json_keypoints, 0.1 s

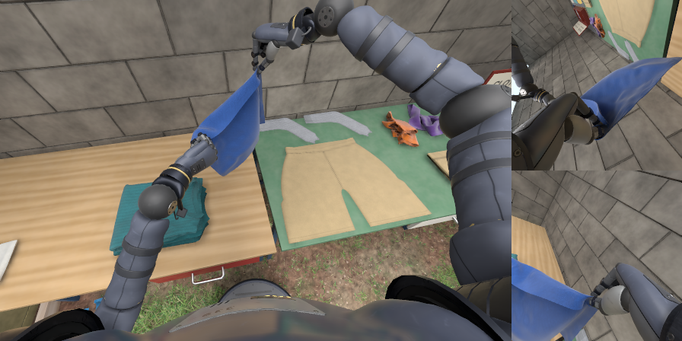R 669 -58 1314, 22 28 -93, 60 72 36, 0, tips 14 39 125, 17 51 125, 6 45 63, -10 43 56, -22 42 51. L 529 120 1186, 97 22 -11, -22 98 1, 0, tips 13 -39 125, 17 -48 125, 7 -45 62, -10 -43 56, -22 -42 51. Base. Head -5 55. Camera 122 -6 1596, 57 -5 -82, -9 -100 0
{"right": {"points": [641.8, -91.7, 1426.4, 662.6, -65.5, 1310.8, 674.6, -51.2, 1317.9], "thumb": [13.6, 38.8, 125.2], "index": [16.8, 50.7, 125.4], "middle": [6.5, 45.0, 62.8], "ring": [-9.8, 43.0, 55.9], "little": [-21.8, 41.6, 51.2]}, "left": {"points": [412.5, 94.2, 1200.0, 526.8, 129.8, 1186.6, 531.1, 110.3, 1186.4], "thumb": [13.1, -38.9, 125.2], "index": [17.1, -48.4, 124.7], "middle": [6.6, -44.8, 62.5], "ring": [-10.3, -42.5, 56.0], "little": [-21.8, -41.5, 50.8]}, "base": [0.0, 0.0, 0.000], "head": [-0.088, 0.960]}

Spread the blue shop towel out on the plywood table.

{"right": {"points": [641.5, -96.5, 1418.2, 662.1, -71.5, 1302.2, 674.4, -57.4, 1309.1], "thumb": [19.4, 74.1, 107.8], "index": [23.6, 17.6, 106.8], "middle": [6.5, 44.2, 63.4], "ring": [-9.9, 43.3, 55.7], "little": [-21.0, 40.9, 51.4]}, "left": {"points": [417.4, 101.7, 1210.4, 530.6, 135.3, 1186.6, 534.6, 115.7, 1186.5], "thumb": [19.2, -75.8, 106.7], "index": [23.8, -17.3, 105.2], "middle": [6.6, -44.8, 62.9], "ring": [-10.5, -42.1, 56.1], "little": [-21.2, -41.3, 51.0]}, "head": [-0.085, 0.960]}
